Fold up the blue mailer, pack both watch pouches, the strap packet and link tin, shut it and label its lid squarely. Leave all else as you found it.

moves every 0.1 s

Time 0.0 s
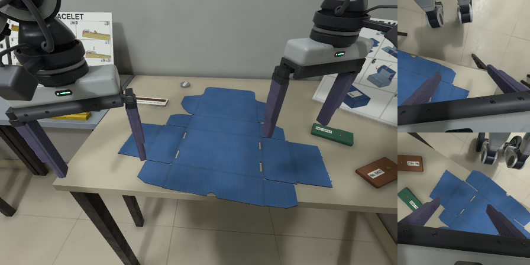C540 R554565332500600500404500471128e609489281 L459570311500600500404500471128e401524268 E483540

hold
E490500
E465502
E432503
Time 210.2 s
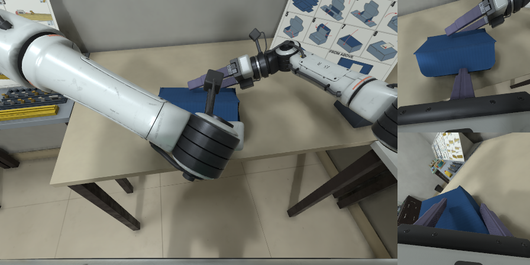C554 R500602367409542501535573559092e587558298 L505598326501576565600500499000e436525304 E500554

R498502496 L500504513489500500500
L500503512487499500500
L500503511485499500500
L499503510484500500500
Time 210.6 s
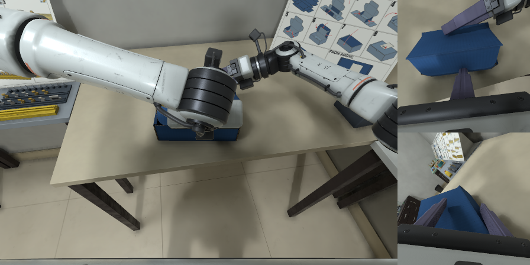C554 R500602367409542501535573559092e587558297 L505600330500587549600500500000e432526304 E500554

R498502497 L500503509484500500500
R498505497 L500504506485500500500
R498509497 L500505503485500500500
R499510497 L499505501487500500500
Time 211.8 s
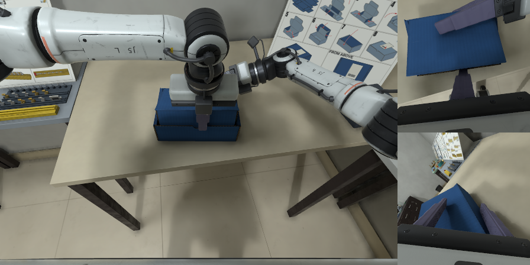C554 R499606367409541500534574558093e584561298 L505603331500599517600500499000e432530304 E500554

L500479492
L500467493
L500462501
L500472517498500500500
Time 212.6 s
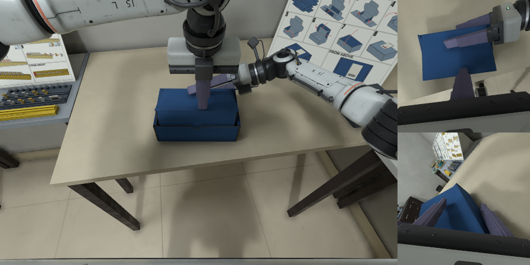C554 R499607366409542500534574558104e584561297 L505591338501599512600499500000e434525304 E500554

R499495504 L500524500499500500500
R499494504 L500524498498500500500
R500498502 L500523498
L500516499
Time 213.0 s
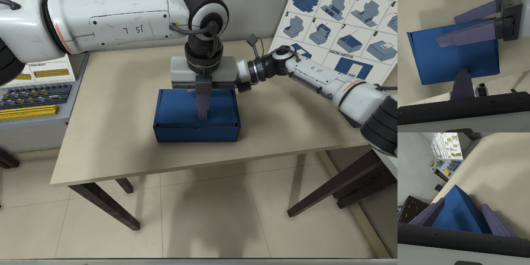C554 R499606367410543500535574558104e583560298 L505601338501600509600499500000e435531304 E500554

L500510500
L500507500
L500506500
L500504500
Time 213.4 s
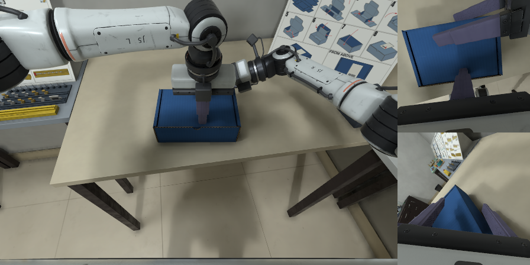C554 R499606367410543500535574558104e583560298 L505605338501600509600499500000e435532304 E500554

hold
hold
R503481502500500500493 L500493500499500501514
R507461503500500500476 L499485501500500501511
R514455501 L494480507502500500500
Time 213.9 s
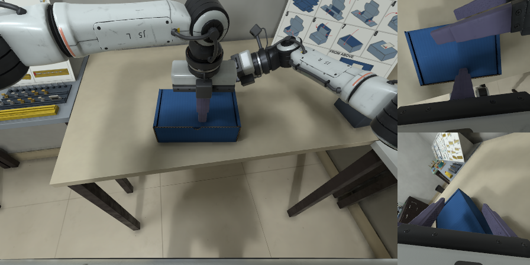C554 R501597368410543500535574558104e587556298 L505601338500600509600500500000e435531304 E500554

R521460497500500500460 L487482513502500499517
R530468494 L482486519503500500500
R537475490499499501477 L478488522504500500513
R540478488 L477489523504500500500
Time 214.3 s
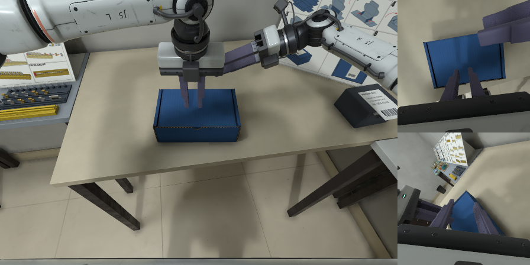C554 R513583366410543500535574558047e599549295 L498595345500599514600500500024e430527303 E500554

R539479488500500500483 L477490523505500500506
R540480488 L478490523505500500500
R541480488 L478489523504500500500
R540480489 L477489524504500500500
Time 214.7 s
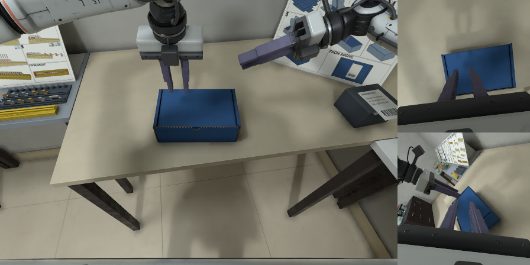C554 R532573361410543501535574558030e612545287 L488590356501598520600499500030e424526302 E500554

R537482489 L478491522505500500500
R523489493 L487495513
R507496497 L496498504
hold
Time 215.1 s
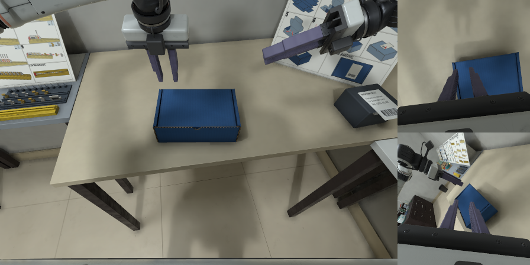C554 R542568357410543501535574558030e617543283 L482587362501597524600499500030e420525301 E500554

hold
hold
hold
E492499
E468497
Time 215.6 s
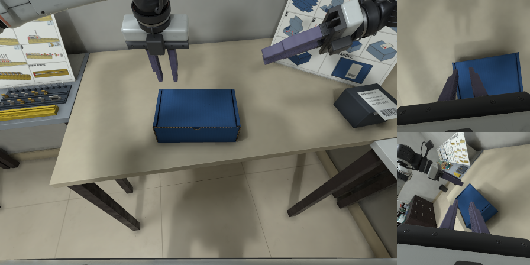C554 R541568358410543500535574558030e616543284 L481587361500597524600499500030e420525300 E500554

E435494
E405490
E389488
E392488
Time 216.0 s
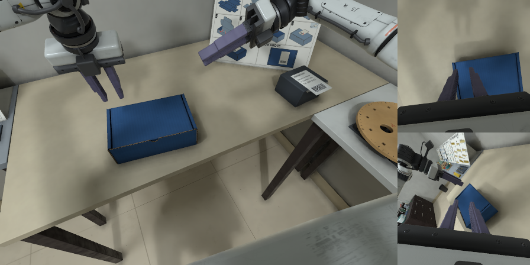C552 R496569363415543469513574566030e592544319 L438588346492597523594499535030e402525267 E480552

E413491
E447495
hold
hold
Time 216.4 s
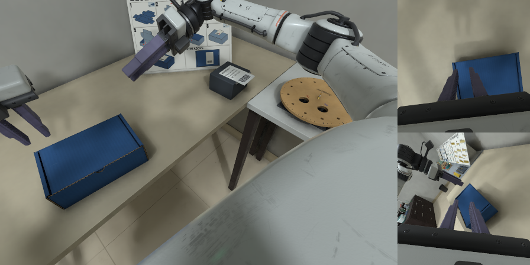C550 R458569354428543445493574567030e562544341 L407589321486597520580499561030e396526236 E462550

hold
hold
hold
hold
R511500504496507500500
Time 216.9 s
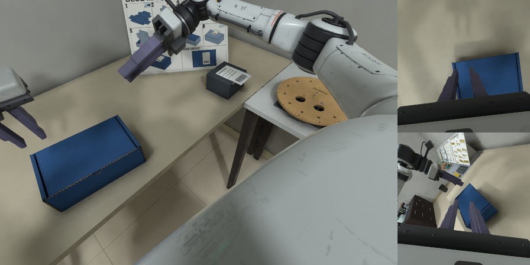C550 R457569354428542445493574566030e561544342 L407589320486597520579499561030e396526235 E462550

R522501507493514500500
R528501508492516500500
R527500507492516500500
R525500507492516500500
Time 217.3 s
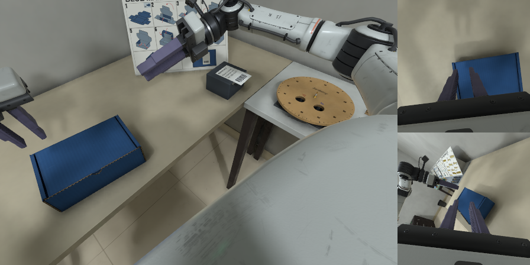C550 R469570357416537460509582557030e580545337 L407589320486597520579499561030e396526235 E462550

R525500507492516500500
R526501507492516499500
R526501507492516499500
R526501508492516500500
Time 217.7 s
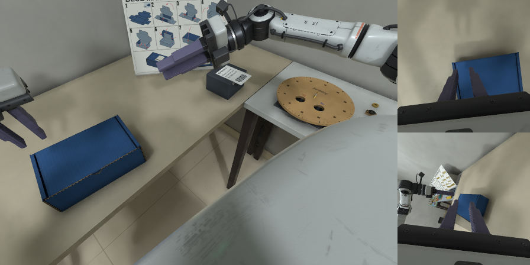C550 R480570361408534478522588542030e597542328 L407589320486597520579499561030e396526235 E462550

R526500508492515500500
R526500507492515500500
R526501507492516500500
R526501507492516499500
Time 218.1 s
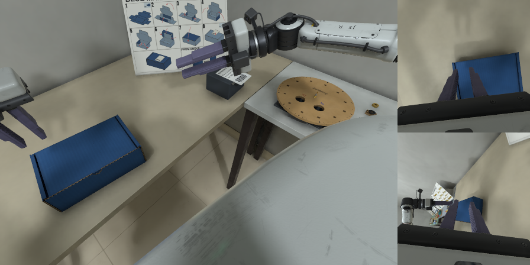C550 R492570364405532497531592525030e610536318 L407589320486597520579499561030e396526235 E462550

R525501507492516499500
R525501507492516500500e518487477
R526501508492516500500e516490476 Le501495501
R527501509492516500500
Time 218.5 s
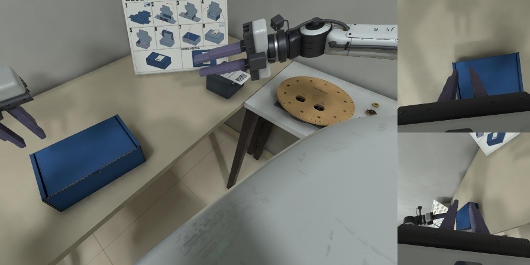C550 R503570368407534517535594505030e618530308 L407588320485597520579499561030e396525235 E462550

R528502509493516499500
R532506513493516499500
R538510517494515500500
R542515521496514501500
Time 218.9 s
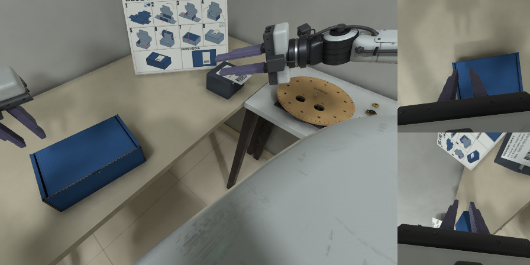C550 R519574374414537535534593487030e623525298 L407588320486597520579499561030e396524235 E462550

R543518525499512501500
R542520526500510501500
R542521526500510500500
R543521526501510500500
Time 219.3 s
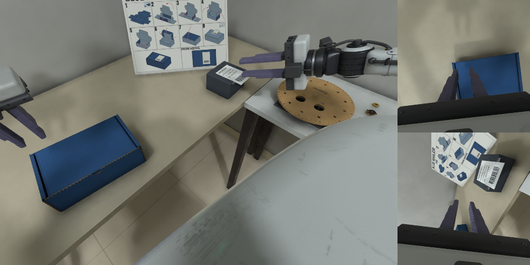C550 R538582385420536548530593481030e626528293 L407588320486597520579499561030e396524234 E462550

R542522525501509501500
R539525524500508501500
R534528522500508500500
R522534514e497519506 Le500501500
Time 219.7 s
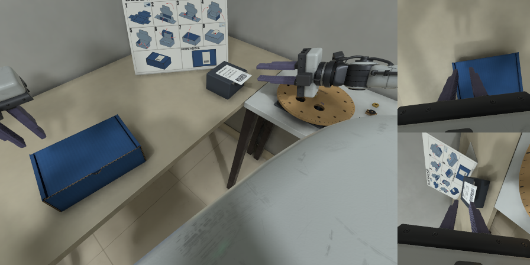C550 R554594395426534558527594479030e626534294 L407588320486597520579499561030e396524234 E462550

R510537506500503500500
R503524502
hold
R500501499500500499500
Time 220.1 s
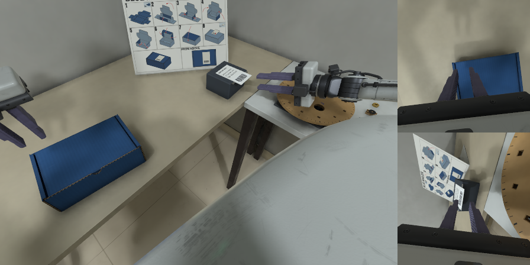C550 R555602396427534559526594478030e625540296 L407588320485597520579499561030e396525235 E462550

hold
R498501502
R489503508500501500500
R481505515500502499500
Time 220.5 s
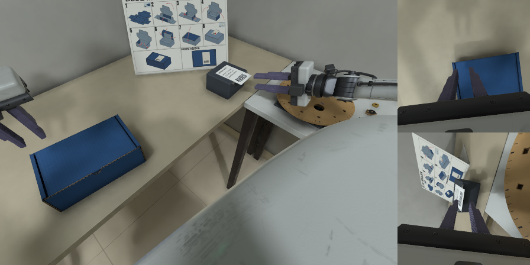C550 R552603399427534560526594478030e624540298 L407588320485597520579499561030e396525235 E462550

R480505516
R484504513500501500500e490498519
R487503511e490495518
R489504510e490496517
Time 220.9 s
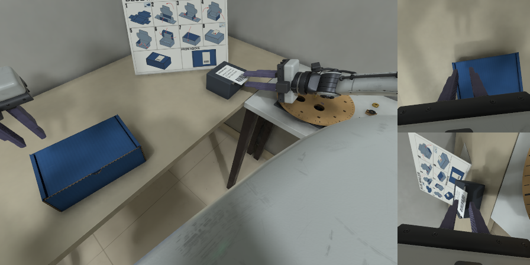C550 R545605404428534560526594478030e619540306 L407588320485597520579499561030e396525235 E462550

R493502506
hold
hold
R500499500500500500470
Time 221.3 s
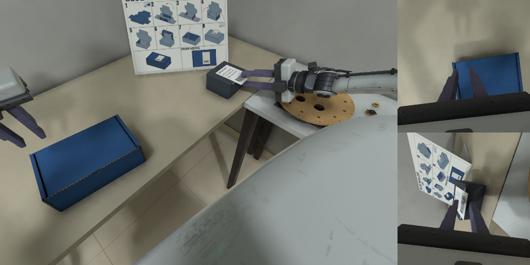C550 R544605405428534560526594478030e618539308 L407588320485597520579499561030e396525235 E462550

hold
hold
hold
hold
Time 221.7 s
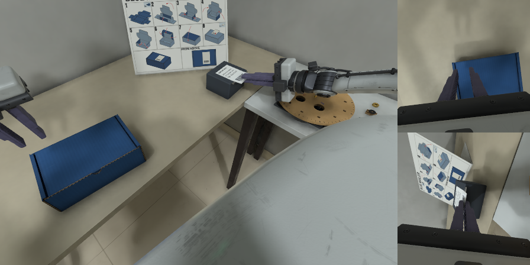C550 R543604406428533561526594479001e618539309 L407588320485597520579499561030e396525235 E462550

hold
hold
R502503498
R505497496
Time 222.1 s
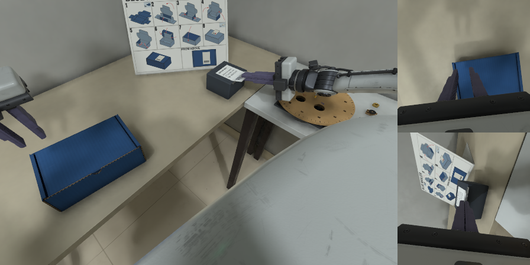C550 R544603405428533561526594479000e618539307 L407588320486597520579499561030e396525234 E462550

R510488492500500500500
R513479488502500502500
R514476488503500503500
R515474487502500503500
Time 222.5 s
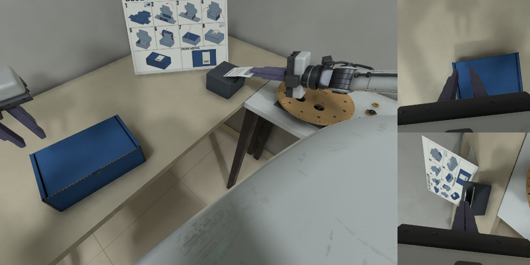C550 R550594400427530562523595481000e623539299 L407588320486597520579499561030e396525234 E462550

R517472485502500503500
R517473485502499503500
R510483491
hold
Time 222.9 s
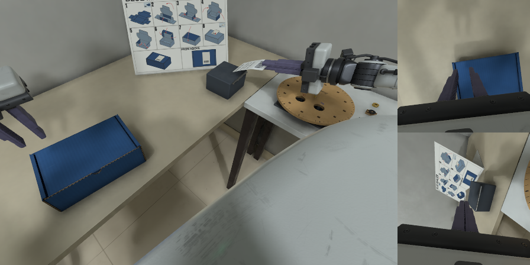C550 R555585396426527562521596483000e627535290 L407588320485597520579499561030e396525235 E462550

R499500500
hold
E503500
E519502
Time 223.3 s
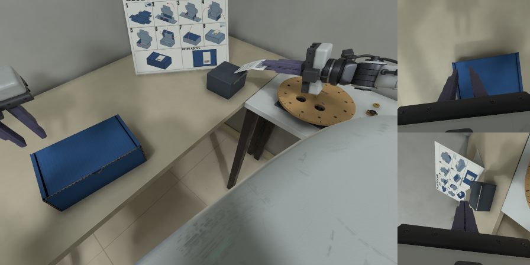C550 R556585395426526562520596483000e628535289 L407588321486597520579499561030e396525235 E462550

E548505
E581508
E605511
E612512
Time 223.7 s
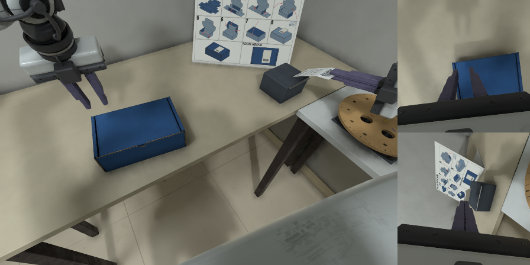C552 R609585368452526584513596477000e640534243 L444588349493597523595499530030e404524272 E482552

E600511
E570507
hold
hold
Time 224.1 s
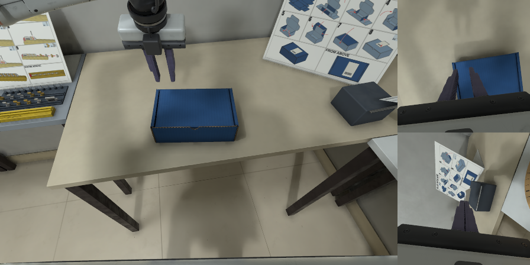C554 R644584331479526594506596474000e637534203 L481587361500597524600499501030e420523300 E499554

hold
hold
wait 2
R497499502500501500500
R482496511500502500500 L499500499500499501500
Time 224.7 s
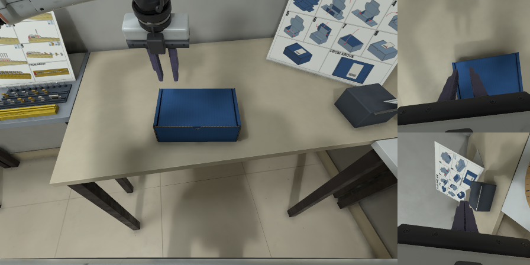C554 R645584330480526594505596474000e636534202 L482587362501597524600499500030e421523301 E500554

R467492520500503500500 L499500498
R459490525500503500500
R458490525499503500500
R458491525499503500500
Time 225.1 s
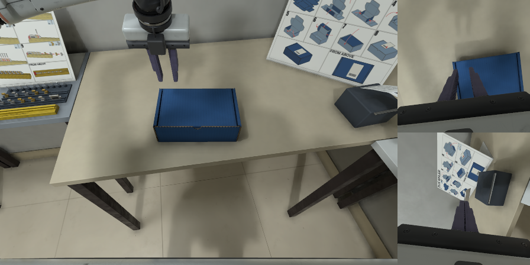C554 R628580340485527595504596474000e637537205 L482587361500597524600500500030e421523301 E500554

R458491525500503500500
R458491524500503500500
R457492523499503500500
R455493520499503500500e507492539
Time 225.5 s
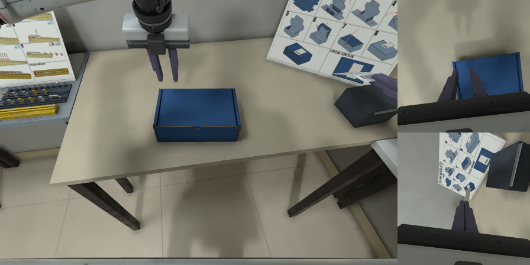C554 R609576351489528595503596472000e639545216 L482587361500597524600500500030e421523301 E500554

R455493516500503500500e507473546
R454495512501503500500
R452497510e498466557
R451497507500502500500e492477557
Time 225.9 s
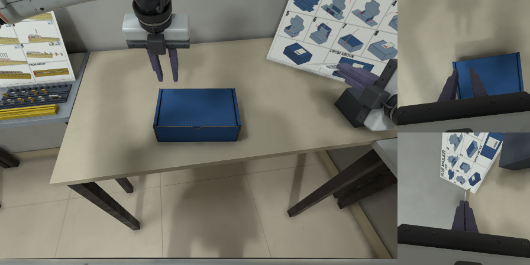C554 R588574356493527596503596473000e640531238 L482587361500597524600500500030e421523301 E500554

R450500505499503500500e487490557
R450501503e481497556
R451501503500502501500e476497556
R451501501500502500500
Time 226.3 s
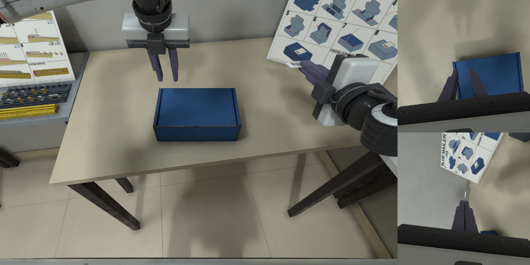C554 R566574358497528596501596472000e632528263 L482587361500597524600500500030e421523301 E500554

R450502498500502500500
R451504495
R452505492499501500500e456502545
R453506488
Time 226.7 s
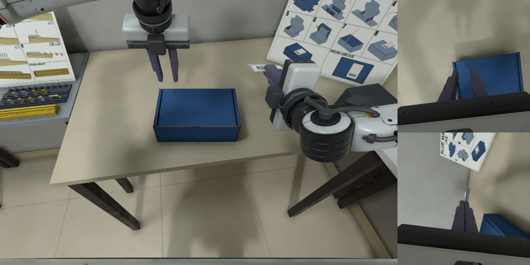C554 R544576356499528596500596472000e615529286 L482587361499597524600500500030e421523301 E500554

R454507484499501500500 L499500500
R455509481
R454509481499500500500e449513526
R454510481e446509522
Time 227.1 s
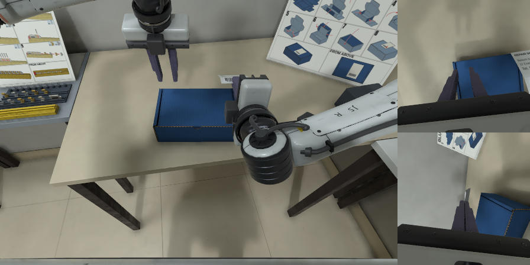C554 R524579348500530596500596470000e593535299 L481587361500597524600500500030e420523301 E500554

R456512483499500500500e448509517
R461514488
R467514493
R481509497
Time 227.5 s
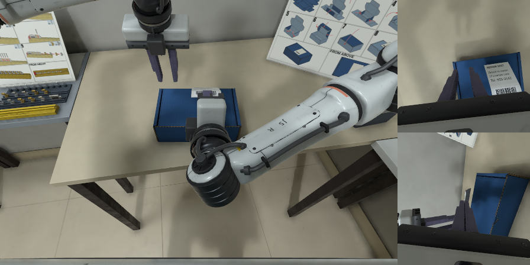C554 R506585342500530595500595470000e573541304 L481587361500597524600500500030e421523301 E500554

R494503499
R499500500499499500500
R500500500
L500500500
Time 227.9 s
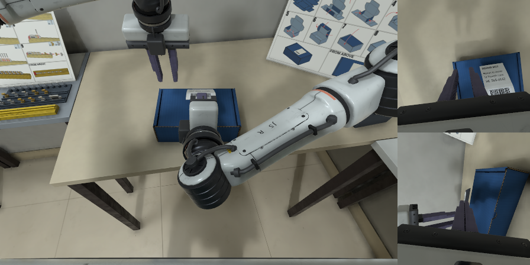C554 R505586342499531595500595469000e571541304 L481587361500597524600500500030e421523301 E500554

hold
hold
R501511500 L518505505
R501522500501501500500 L536511510500499500500
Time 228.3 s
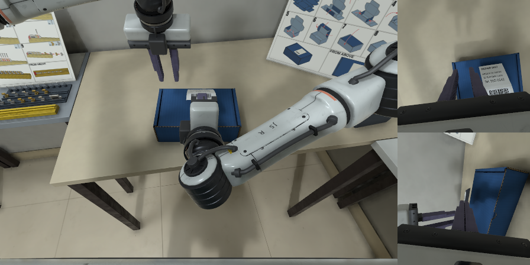C554 R505588342499531595500595469000e572543305 L485588362500597524600500501030e424524302 E500554

R501523500 L542515512
R500519498500501500500 L538516511
R499518496e495509499 L530518506
R500516497e496507499 L521520503
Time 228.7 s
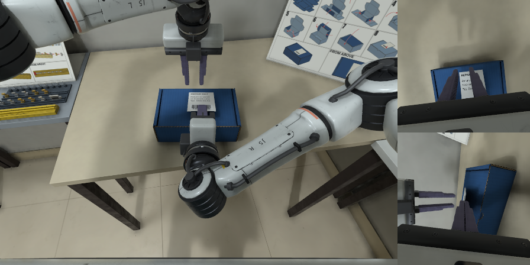C554 R505597341501530595500595470000e569549304 L501595366499597524600501501030e441528305 E500554

R500510499e498502500 L513519502
Re500501500 L507516500
L503512499
L501509499
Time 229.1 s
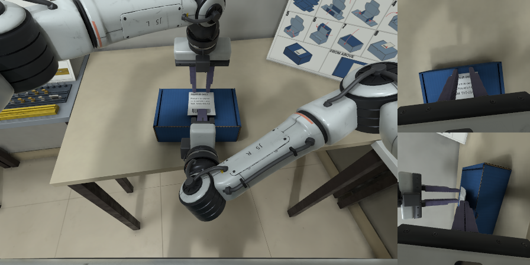C554 R505599341501530595500595470000e568550303 L505602366499597524600500501030e445532305 E500554

L500504500
hold
R500500499
hold
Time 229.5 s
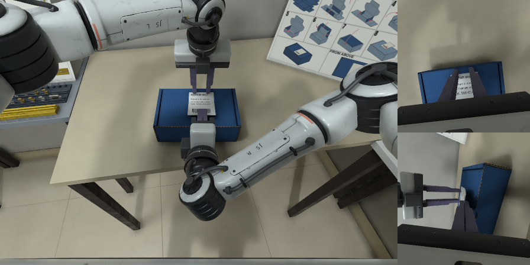C554 R505599341501530595500595470000e568550303 L505603366500597524600500501030e445532305 E500554

R500500499500500500514
hold
hold
hold
R500500497498500500500
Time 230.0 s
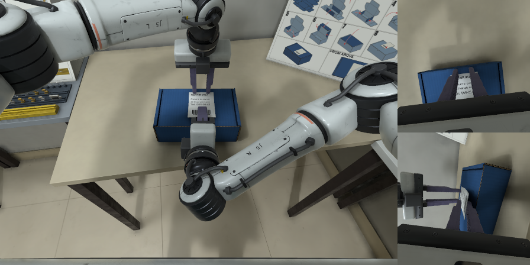C554 R505599341501530595500595470014e568550304 L505603366500597524600500501030e445532305 E500554

R500499489492499500500
R500497479486499500500
R500499474483499500500
R500503476483499500500
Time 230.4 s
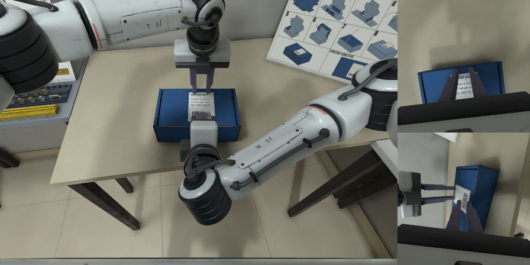C554 R505599333499547588500588453014e572548304 L505603366500597525600500501030e445532305 E500554

R500514486489500500500
R500524496495501500500e500508499 L500503499
R500522502498500500500 L500503492
R500514505 L500503484499500500500
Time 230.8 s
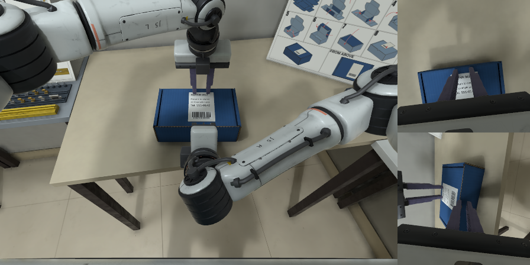C554 R505606329499557582500582443014e573551303 L505603365500597525600500501030e444532305 E500554

R500507503 L500503479
L500503479
R501505502 L500503479
L500503479
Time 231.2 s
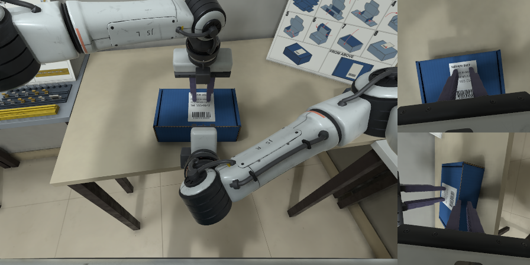C554 R505607330499556583500583444016e572551303 L505603357500597525600500502030e439531305 E500554

L500502479
L500502479
L500502479
L500502480
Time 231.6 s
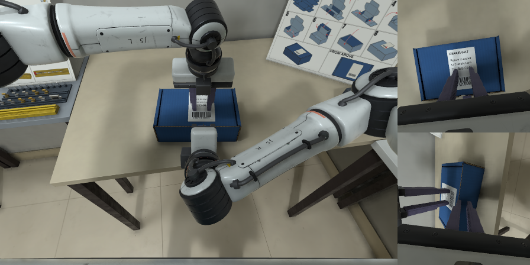C554 R505607330499556583501583444016e572551303 L505603348500597525600500501030e435530305 E500554

L500502481
L500501482
L500501489
hold
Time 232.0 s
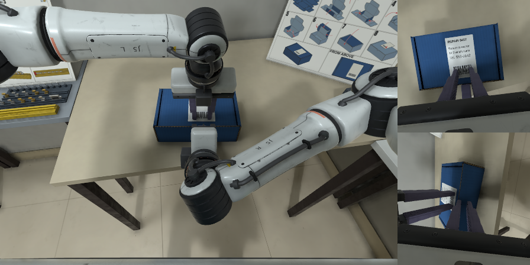C554 R505607330499556583501583444016e572551303 L505603341500597525600500502030e433530305 E500554

hold
hold
hold
hold
